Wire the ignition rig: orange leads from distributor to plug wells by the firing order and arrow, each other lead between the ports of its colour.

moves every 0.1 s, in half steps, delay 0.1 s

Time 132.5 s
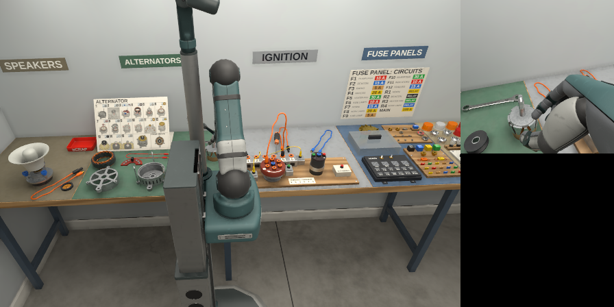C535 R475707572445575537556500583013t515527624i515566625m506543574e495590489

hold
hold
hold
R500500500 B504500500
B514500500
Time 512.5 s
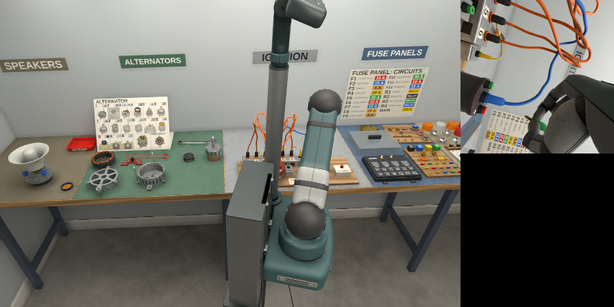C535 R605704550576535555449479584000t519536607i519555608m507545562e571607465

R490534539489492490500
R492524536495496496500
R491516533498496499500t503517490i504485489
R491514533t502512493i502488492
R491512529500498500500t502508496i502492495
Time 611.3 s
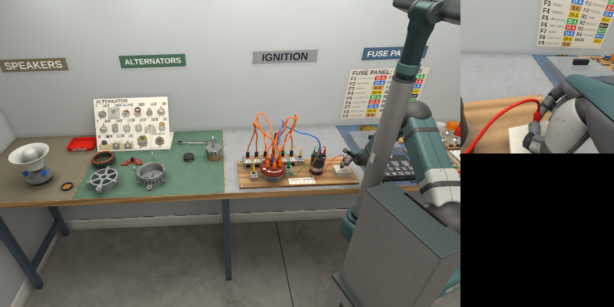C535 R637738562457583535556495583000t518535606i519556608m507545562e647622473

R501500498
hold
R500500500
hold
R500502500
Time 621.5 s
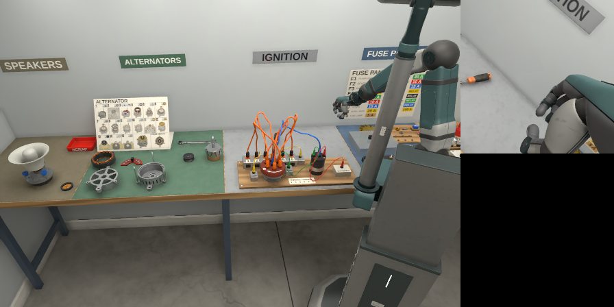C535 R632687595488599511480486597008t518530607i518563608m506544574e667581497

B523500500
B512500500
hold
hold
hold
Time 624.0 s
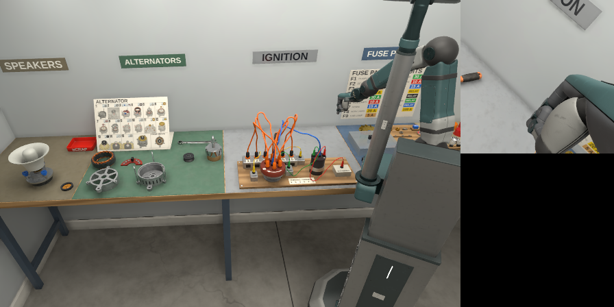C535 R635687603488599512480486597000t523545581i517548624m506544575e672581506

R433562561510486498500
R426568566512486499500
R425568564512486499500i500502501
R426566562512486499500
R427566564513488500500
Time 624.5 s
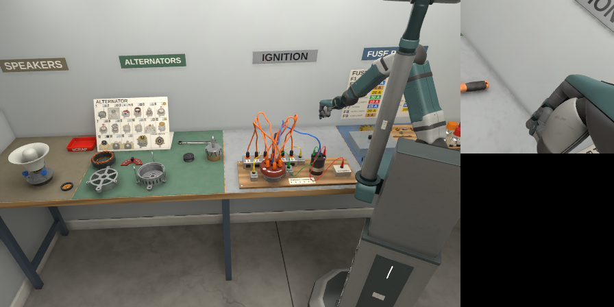C535 R617704619487597518467478592000t521544581i517547624m506544574e661592527

R427568564513488500500i500501500
R428568561511488501500
R427566558511490501500
R433562552511490501500
R440560542508492502500i499502501
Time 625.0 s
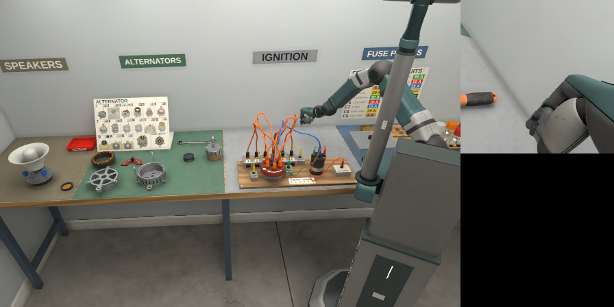C535 R597722636486595526458470586000t521544581i518546624m506544574e648613545

R449552531504494500500
R458546522502496501500
R463540517502496501500
R466538515502496501500
R469536514
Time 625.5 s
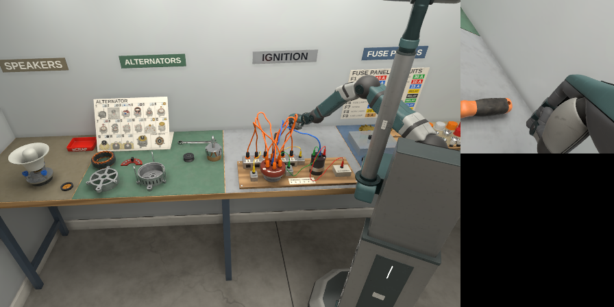C535 R585735644484595528453468582000t521544581i517548625m506544574e641631552

R469536514502498501500
R475526510502498501500
R488512506
hold
R501498498
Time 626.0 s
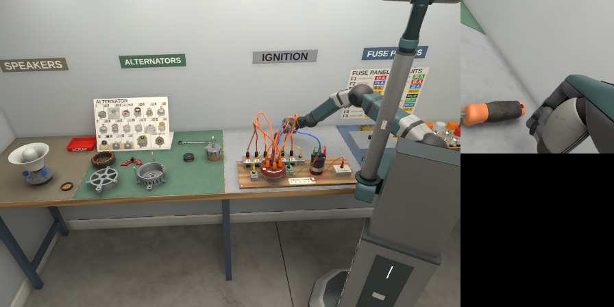C535 R579742647483595528452468582000t521544581i517548625m506544574e637642554

hold
R494508499
R486520498500498500500
R481526498500496500500
R479522497
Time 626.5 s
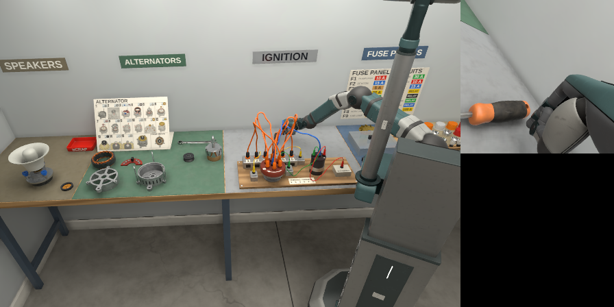C535 R577745646483595528451467581000t521544581i517548625m506544574e636644555

R481514498500498500500
R484502501500498500500
R486496502
R488492503500498500500
R488494501
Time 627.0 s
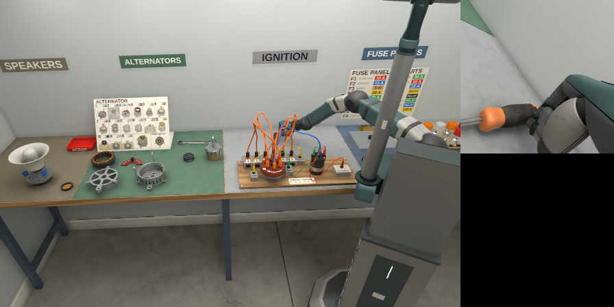C535 R572747646483595527450468580000t521544581i517548625m506544574e634649554

R487494500500498500500
R486494502
R486496502500498500500
R486496502
R484496501500498500500
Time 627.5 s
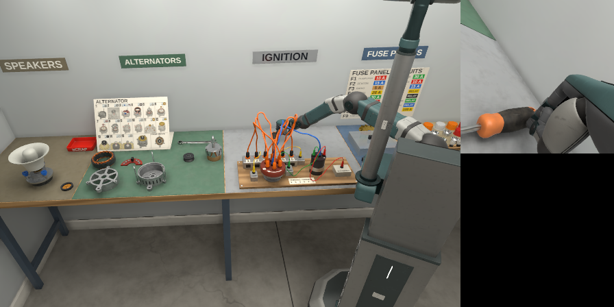C535 R568745647482595527448468579000t521544581i517548624m506544574e633650554

R484498501
R484498501502498501500
R484500501
R484500501500498500500
R484500501
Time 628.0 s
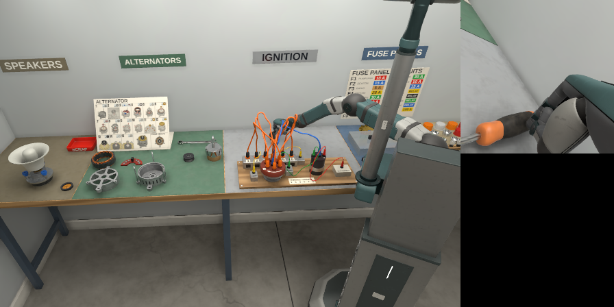C535 R564744647482594527447467578000t521544581i517547624m506544574e632652553

R482502500500498500500
R484504501
R484506501498498499500
R486506502
R486506502500498500500
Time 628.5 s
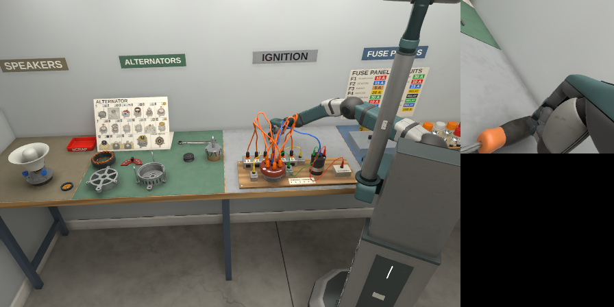C535 R559744647481595526446468577000t521544581i517548624m506544574e630655553

R485506499
R485508499500498500500
R483510498
R485512499500498500500
R485512499
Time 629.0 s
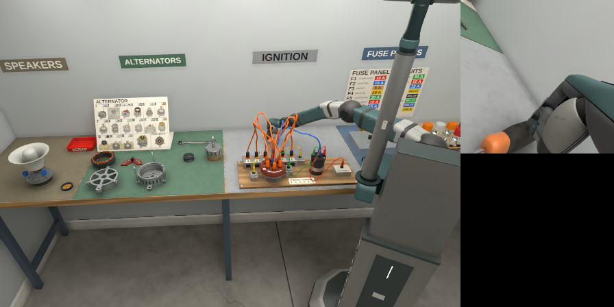C535 R555744647480594527445467576000t521544581i517549625m506544574e629659552

R485512499498498499500
R485510499i500499499
R487510498500498500500
R489508499i500498499
R491502500
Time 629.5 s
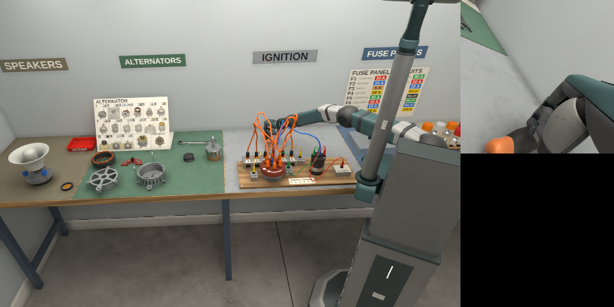C535 R551746647480594526443467575000t521544581i517549624m506544574e628665551

R492492498i500498500
R494482499500498500500i501497499
R498470499i500498500
R504460500500500500500i500501500
R513452495i500501501
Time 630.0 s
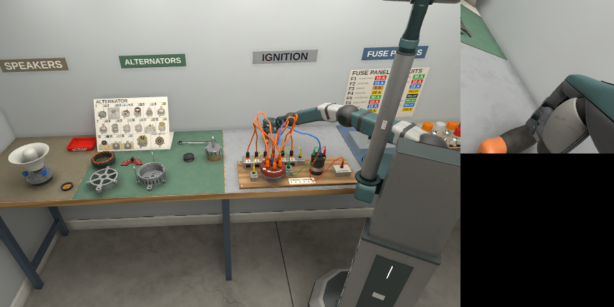C535 R549741647480594526443467575000t521544581i518546624m506544574e627664551

R525452485500502500500
R525464485i500501500
R512482493
hold
R500500500i500498500
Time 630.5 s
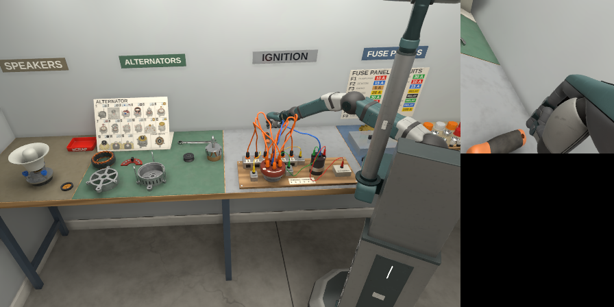C535 R554732645480594526443467575000t521544581i518548624m506544574e629648550

hold
hold
R541472493498504499500i500501500
R580444486495508497500
R596430480495510497500
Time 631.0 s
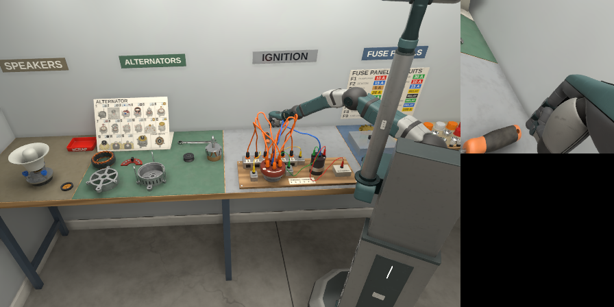C535 R559729644482595526445468577000t521544581i518546624m506544574e630643550

R599432479495510497500i500499500
R602438478495512496500
R608444474494512495500i500499500
R614452466493512497500i500501500
R619460460493514497500
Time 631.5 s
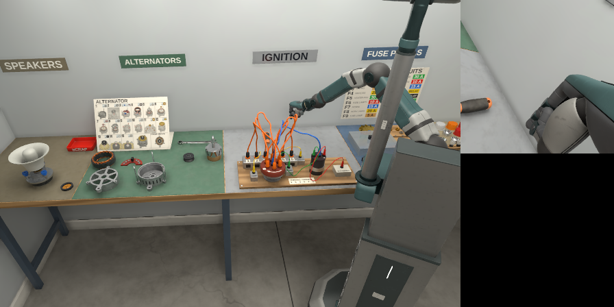C535 R587712637486596524453473584000t521544581i517547624m506544574e643615544

R624466455493514497500
R625470452493516497500
R627470453493516497500
R627472453493518497500
R627472453493520497500
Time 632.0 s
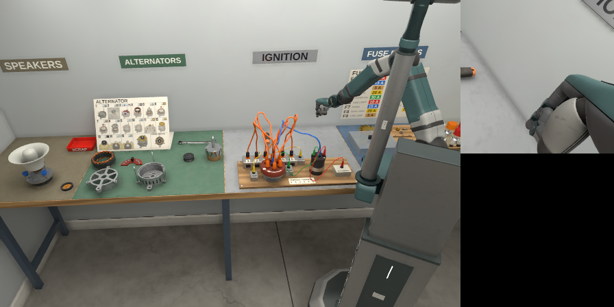C535 R620703625492598520465478591000t521544581i518546624m506544574e659596533

R630472452493520497500
R630472452493522497500
R630472452492524498500
R630472452492526498500
R632472453492526498500
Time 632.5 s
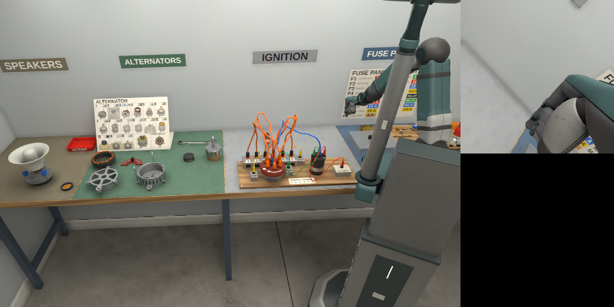C535 R654695611497599516485484598000t521544581i518546624m506544574e673585517

R632472453492528498500
R633472451492530498500
R633470451492530498500
R625472454494530499500
R581484470496520498500
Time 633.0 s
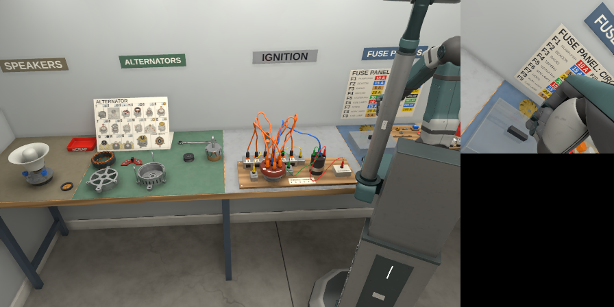C535 R688687598500600510511490599000t521544581i518546624m506544574e681579500

R535496488
hold
R506500501498500499500
hold
hold
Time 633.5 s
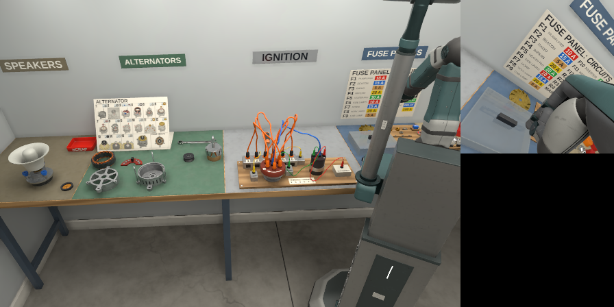C535 R695686596501600508517491598000t521544581i518546624m506544574e681579496

hold
Rt500501507i499510503m500500504
Rt498493527i498529505m499502521
Rt496470542i498544503m498523542
Rt495451536i502548499m498555545
Rt496451518i503534497m499554530
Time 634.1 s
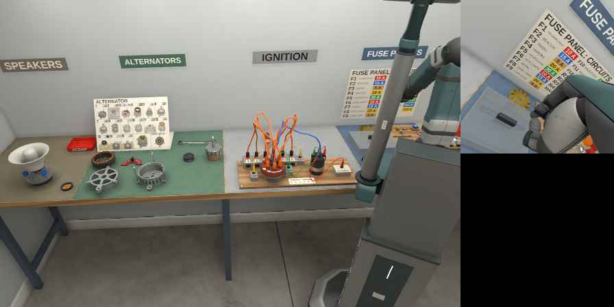C535 R695686596501600508517492598018t518531614i516575629m505552606e682579497

Rt498469503i502523495m500538510
Rt499486498i503510497m500520500
Rt500494499m500510500
Rt500497499
Ri501504499
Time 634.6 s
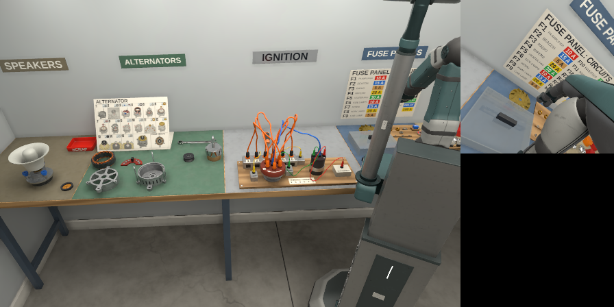C535 R695686596501600508517492598096t515489623i520602625m504606625e682579497

hold
hold
hold
hold
hold
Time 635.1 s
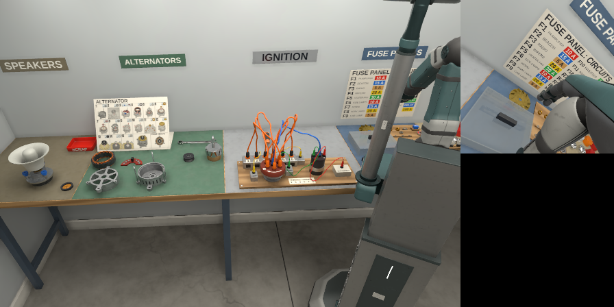C535 R695686596501600508517492598096t515488623i521605624m504607625e682579497

hold
hold
hold
hold
hold
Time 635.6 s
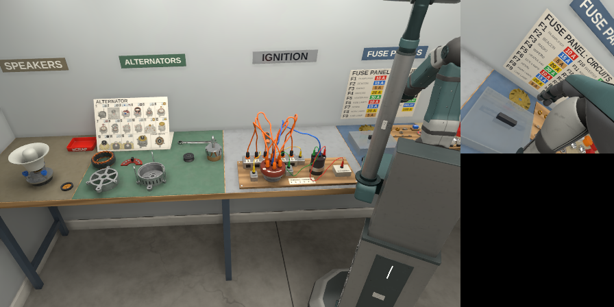C535 R695686596501600508517492598096t515488623i521605624m504607625e682579497

done
